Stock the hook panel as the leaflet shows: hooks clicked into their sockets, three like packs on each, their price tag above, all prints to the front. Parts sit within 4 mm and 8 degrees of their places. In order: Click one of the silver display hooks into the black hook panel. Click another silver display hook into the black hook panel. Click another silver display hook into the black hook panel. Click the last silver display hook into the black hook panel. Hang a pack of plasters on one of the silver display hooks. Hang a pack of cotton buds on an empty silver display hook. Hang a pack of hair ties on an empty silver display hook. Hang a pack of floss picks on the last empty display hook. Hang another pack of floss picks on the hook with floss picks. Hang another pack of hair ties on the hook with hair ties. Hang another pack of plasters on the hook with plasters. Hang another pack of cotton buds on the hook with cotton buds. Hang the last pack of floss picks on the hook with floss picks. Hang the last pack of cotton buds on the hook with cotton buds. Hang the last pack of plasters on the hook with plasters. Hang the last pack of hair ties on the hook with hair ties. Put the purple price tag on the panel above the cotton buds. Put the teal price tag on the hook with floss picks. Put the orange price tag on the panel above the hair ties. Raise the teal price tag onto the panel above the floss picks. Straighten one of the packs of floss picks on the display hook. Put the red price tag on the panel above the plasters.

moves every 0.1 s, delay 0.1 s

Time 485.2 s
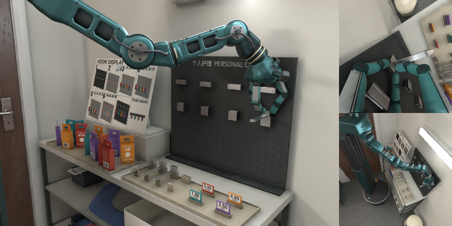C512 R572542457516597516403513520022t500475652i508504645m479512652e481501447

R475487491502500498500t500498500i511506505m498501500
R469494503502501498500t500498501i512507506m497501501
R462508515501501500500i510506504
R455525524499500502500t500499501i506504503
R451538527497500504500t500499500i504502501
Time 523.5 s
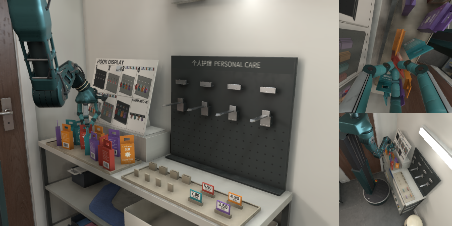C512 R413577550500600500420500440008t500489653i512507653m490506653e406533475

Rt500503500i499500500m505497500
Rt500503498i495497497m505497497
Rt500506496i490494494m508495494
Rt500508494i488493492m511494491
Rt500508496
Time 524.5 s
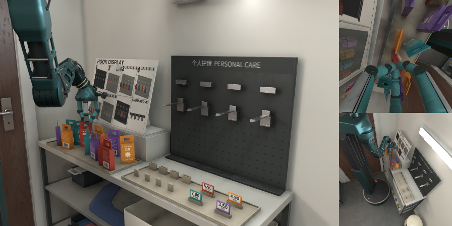C512 R413573550500600500420500440000t500493651i509505652m494504652e406532476

R494461502503496499500
R493460501504495498500
R501453495505497495500
R513447488506499493500
R531452480505505492500
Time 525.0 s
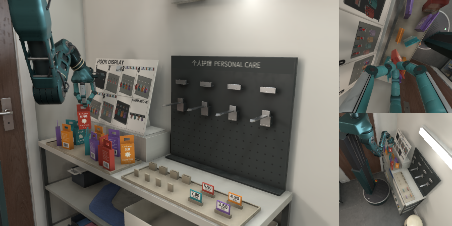C512 R412552550504600507424507436000t500493651i509505652m494504652e405531479

R547464473503512492500
R556476468500516493500
R558484464498519493500
R558491462497521494500
R557495460496522495500
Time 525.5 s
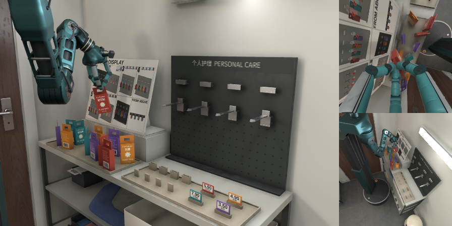C512 R436534535519598509414521453000t500493651i509505652m494504652e410531479

R555498457495522496500
R554501454494523498500
R553505453494523499500
R552508453495523501500
R553512454496522504500
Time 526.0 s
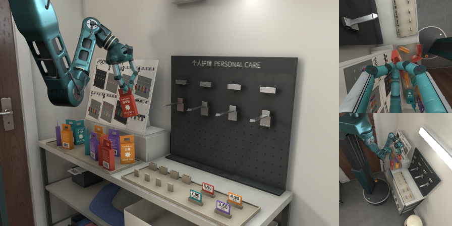C512 R465533512524597493403523489000t500493651i509505652m494504652e421532475

R553515458498520507500
R551518468502515510500
R545519480506510512500
R534515492508505511500
R523510500508501508500
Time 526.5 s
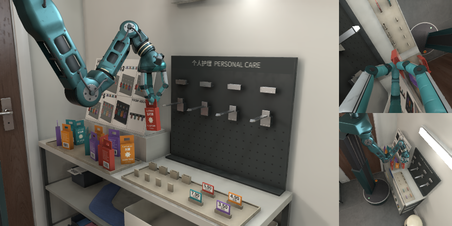C512 R490541493504599488402507519000t500493651i509505652m494504652e437530470

R512505503506500504500
R504502501
hold
R500500500500500500500
hold
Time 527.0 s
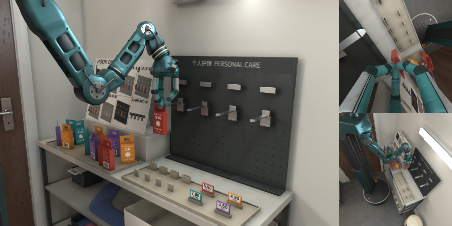C512 R496544493496600497402497520000t500493651i509505652m494504652e442529468

hold
R503499502
R505498506500501499500
R509497511
R513498516500500499500
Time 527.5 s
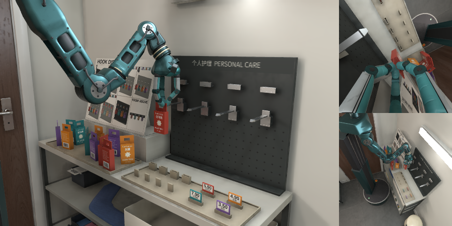C512 R498543495497600497402497521000t500493651i509505652m494504652e443528469

R517499519
R518500520
R516500517
R512500513
R506500507
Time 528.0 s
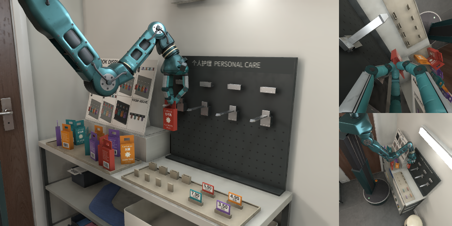C512 R506543504497600496402498521000t500493651i509505652m494504652e449523475

R502500502
hold
R500500500
hold
hold
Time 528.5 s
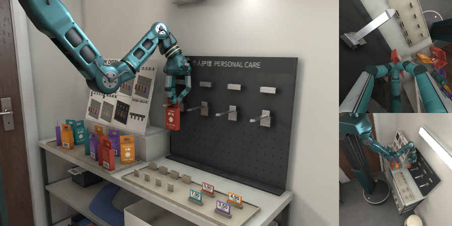C512 R508543506498600497402498521000t500493651i509505652m494504652e450521476

R500500501
R500500501501500500500
hold
Ri489494494
Rt500503498i493496496m505497496
Rt500495500i500500499m497502499
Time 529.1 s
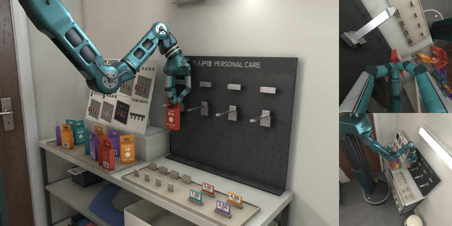C512 R508543506498600498402498521000t500493651i509505652m494504652e450522476

Rt500490501i505503500m492505501
Rt500490501i506503500m491505501
Rt500493501i506503500m492505501
Rt500498500i503502500
Rm496502501
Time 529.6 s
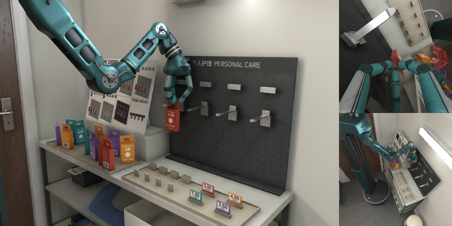C512 R508543506498600497402498521018t500482652i515509652m486508652e450522476

hold
hold
hold
R500496500m498501501
R500492500i499500501m498501502
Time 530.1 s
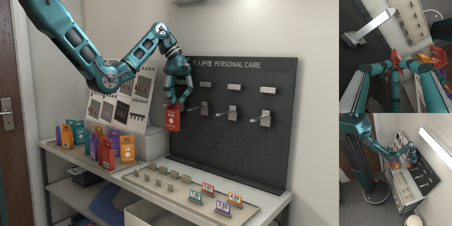C512 R508543506498600498402498521020t500482652i516509652m484509652e450521476

R497490499m501500500
R492491496501500499500
R485496493503500497500m502499499
R481502492504500496500
R486507494503500497500
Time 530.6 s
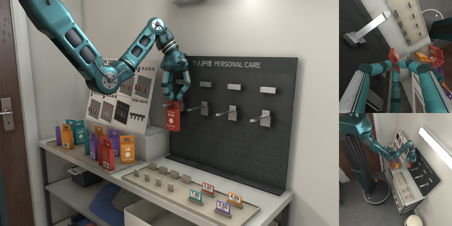C512 R505539505500600500402500521020t500482652i515509653m484510653e448523475

R494509498502500499500
R501507502
R504504505
R507502507
R508501509
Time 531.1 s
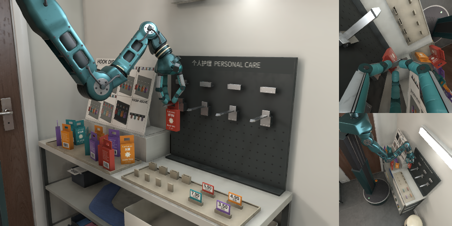C512 R501542504502600503402502521020t500482652i515509653m484509652e444526473

R508499509
R507499508
R506500506
R504500504
R502500502
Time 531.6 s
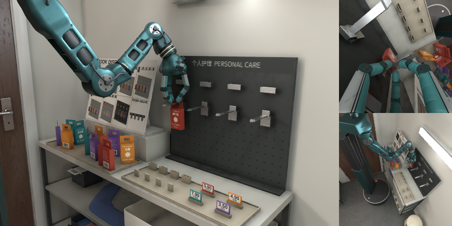C512 R505542509502600503402501521020t500482652i515509653m484509652e447524475

hold
hold
hold
hold
hold
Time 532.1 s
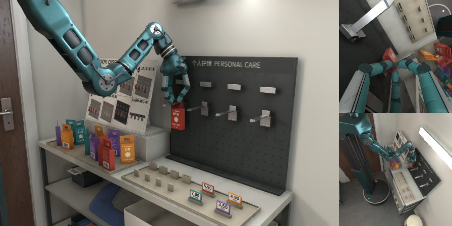C512 R506542509502600503402502521020t500482652i515509653m484509652e447523476

hold
hold
hold
R496496496
R492492492499501498500
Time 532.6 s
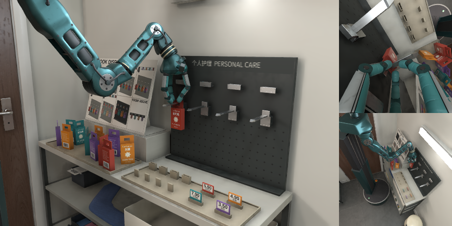C512 R506542509502600503402502521020t500482652i515509653m484509652e447523476

R485487487498505494500
R475485485498508491500t500498500i502501499m498501500
R460488493499505489500
R447492504499499488500i502501500
R441499518499490492500
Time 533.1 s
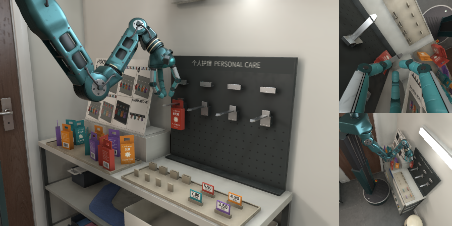C512 R495536504515599501405514528022t500480652i516509652m483510652e438528474

R440505530499481497500
R441510536499475501500
R443512538498472503500
R444514538497470504500
R443516538497470505500
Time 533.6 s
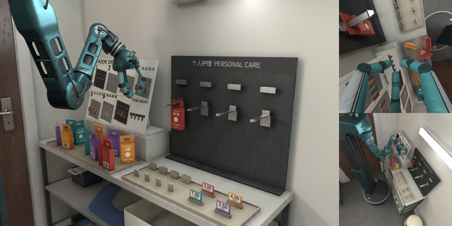C512 R464539518520598505402521495024t500480652i517510653m482510652e420534471

R441517537497469505500
R440518535496469505500
R439518533496470505500
R439519531496470505500
R438520529497471504500
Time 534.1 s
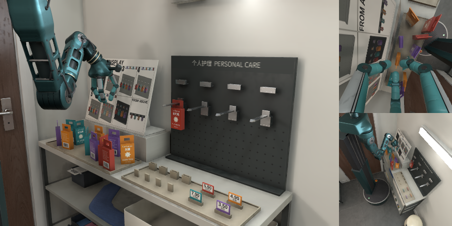C512 R433548537510599506419511443024t500480652i517510653m482510652e411534472

R437521527497472504500
R436521525497473504500
R437521525497474504500
R438523525498475504500
R440523525498477503500
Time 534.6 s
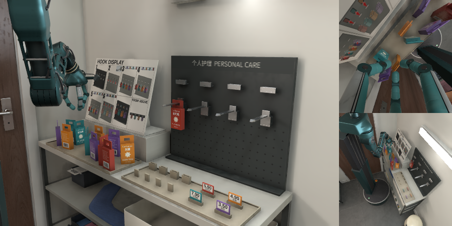C512 R400559551502600501456502410024t500480652i517510653m482510652e403532477

R448520523499481502500
R458516520500485501500
R472512514501490501500
R483507508501494501500
R492503503
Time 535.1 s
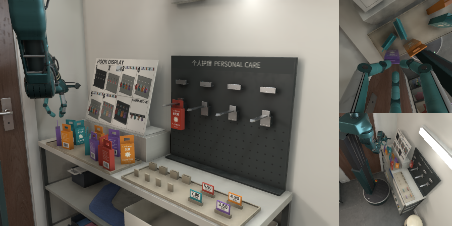C512 R376569562501600499486499401024t500480652i517510653m482510652e395527485

hold
R500500500501500500500
hold
hold
R500504501
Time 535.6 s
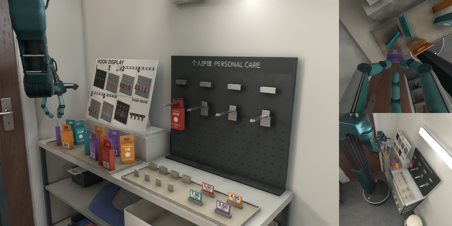C512 R374569563500600500488500401024t500480652i517510653m482510652e394526485

R501509501500500501500
R501514501
R501517501499500501500
R501513501
R500506501
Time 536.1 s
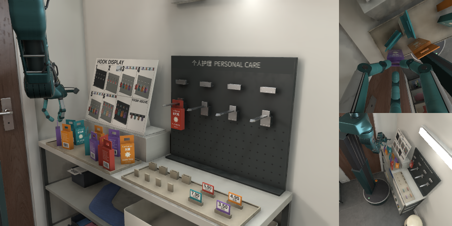C512 R374575563499600499488499401024t500480652i517510653m482510652e395527485

R500502500
hold
Rt500502500i497498500m502499500
Rt500504500i495497500m504498500
Rt500504500
Rt500504500i495497500m504498500
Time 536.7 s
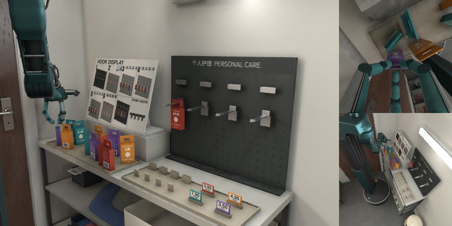C512 R374576563499600499488499401020t500482652i515509653m484509652e395527485

Rt500504500i495497500m504498500
Rt500504500i495497500m504498500
Rt500504500i495497500m504497500
Rt500504500i495497499m505497500
Rt500504500i495497499m503499500
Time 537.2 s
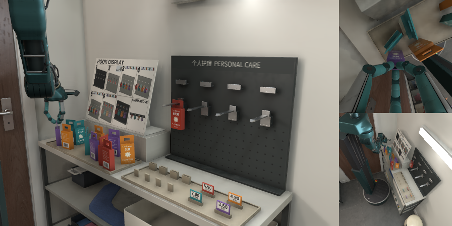C512 R374576563499600499488499401007t500488652i508505653m489506653e395527485

Rt500505500i499499499m500500499
Rt500505500
Rt500502499i497498498m504497498
Rt500504497i492495496m509495496
Rt500507495i488493493m513492493
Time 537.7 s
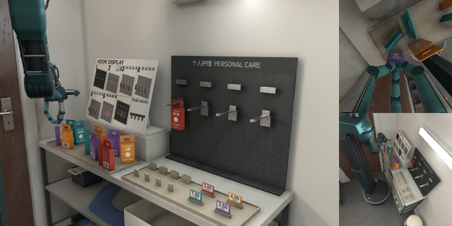C512 R374576563499600499488499401003t500492653i507504653m489507653e395527485

Rt500508495i487493492m514492492
R500499500
R500491500
R500482500i488493493m513493493
R499472499501500499500
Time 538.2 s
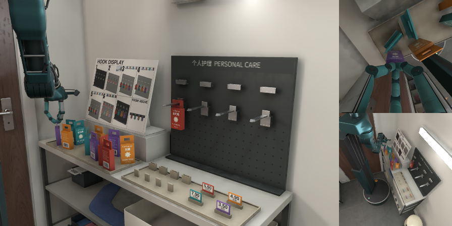C512 R374575563499600499488499401000t500492652i506503652m491505653e395527485

R498465498502500498500
R494461496504498497500
R493460492506498495500
R504454488508501492500
R518449485509506490500
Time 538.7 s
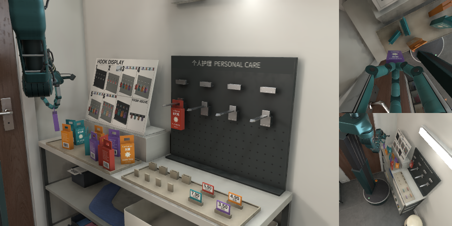C512 R373557562504600506490506401000t500492652i506503653m491505653e392526485

R536453483509513489500
R550462483507518489500
R559470482505522490500
R563476481504524490500
R564481479503525491500
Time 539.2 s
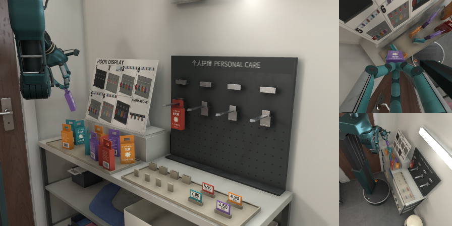C512 R393534553524595517469524408000t500492652i506503653m491505653e393527482

R564485476503527492500
R563487473502528492500
R562489471501529492500
R562491468501530493500
R561492466500530493500
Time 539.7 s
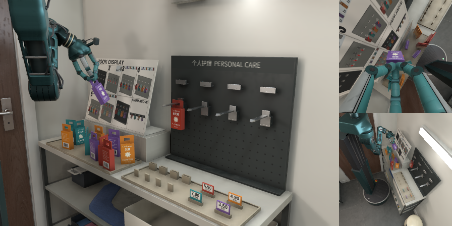C512 R427526540543590505434535434000t500492652i506503653m491505653e401529482

R559493463500531493500
R558494460500532493500
R556495457499532493500
R555495456499532493500
R554496454498532493500
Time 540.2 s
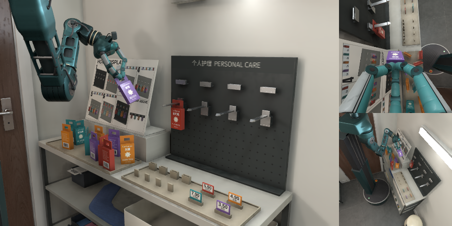C512 R457522519548585480413544479000t500492652i506503653m491505653e412529482

R553497453498532493500
R552498452498531493500
R552499452498529494500
R553501452498527495500
R553503452498526496500
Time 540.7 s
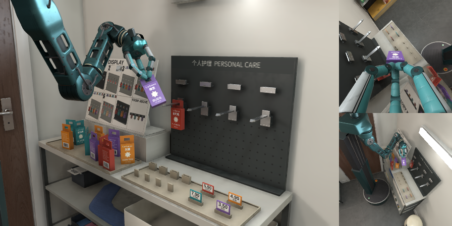C512 R485520493537580453420553527000t500492652i506503653m491505653e428528481

R554506452499523497500
R554508452500520498500
R554511452502517499500
R554514452505515500500
R553517453509513500500
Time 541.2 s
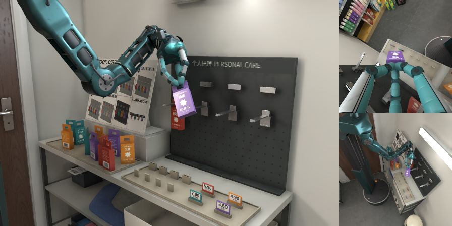C512 R512524468518579442439555557000t500492652i506503653m491505653e448523475

R553521454512512501500
R554525455517511501500
R553527457522510501500
R549526464527510499500
R542522473529511498500
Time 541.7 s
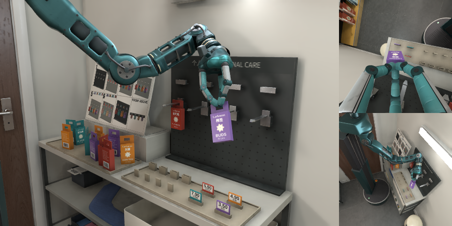C512 R539536445504592462453535581000t500492652i506503653m491505653e470511462

R532515482527510498500
R522508489522508498500
R513503494514506498500
R506501497507503498500
R502501499503501499500
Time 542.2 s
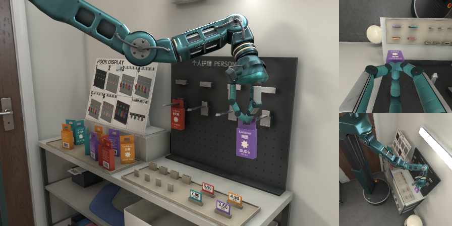C512 R555543437502600502468499595000t500492652i506503653m491505653e483498448

hold
hold
R501500501
R503499503
R505498506500499501500
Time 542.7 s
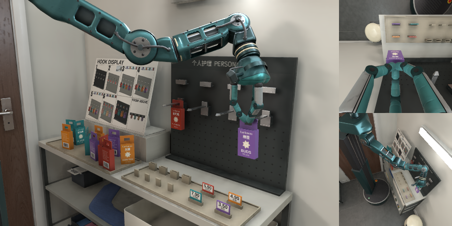C512 R555543437503600504469497595000t500492652i506503653m491505653e483498448

R507498508501498502500
R509498511501498503500
R510497512
R511498513501499500500
R511500512502500498500
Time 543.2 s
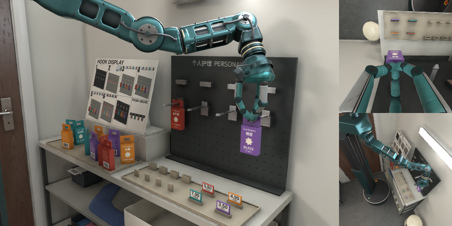C512 R559542442500600505467495594000t500492652i506503653m491505653e488488450

R510500511504500496500
R509501510505500495500
R507501507504500496500
R504501505503500497500
hold
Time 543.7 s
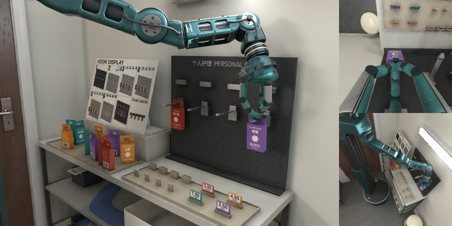C512 R564543448505599511466491594000t500492652i506503653m491505653e490484451

R501501501
hold
R500500500
hold
hold
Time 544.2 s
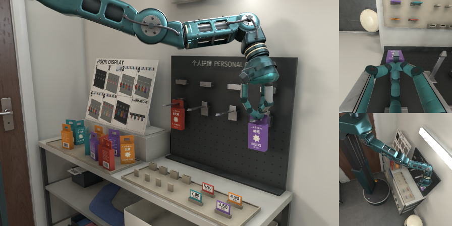C512 R565543448507599513466490593000t500492652i506503653m491505653e489484451

R500500501500500501500
hold
hold
hold
Rt500503498i493496495m508495495
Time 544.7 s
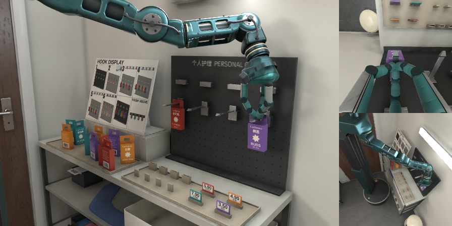C512 R565543449506599513466490594000t500492652i506503653m491505653e490483451

Rt500496499i503502498m500500498
Rt500491501i509505500m495503500
Rt500491501i510506501m494503500
R500500500t500493501i509505501m495503500
Rt500498500i504502500
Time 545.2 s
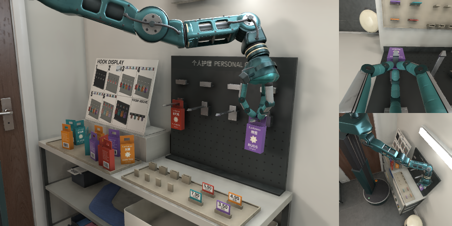C512 R565543449506599513466490593013t500484652i512507652m487508652e490483451

Rm499500500
hold
Ri499500500
R499500499
R499498499
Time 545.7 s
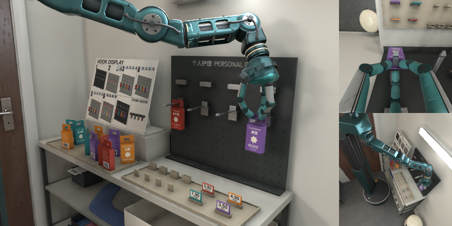C512 R565543449506599513466490593020t500482652i516509652m484509652e490483451

R499497499
R499492500
R499490499500499501500
R498491498500493501500
R498493497500486502500
